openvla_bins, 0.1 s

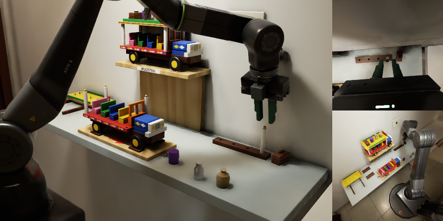R 267 18 911, 18 85 50, 75 21 -62, 24. Base. Camera 1222, 1 -95 -32

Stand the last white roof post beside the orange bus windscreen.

128 134 130 128 128 128 55 128 128 128
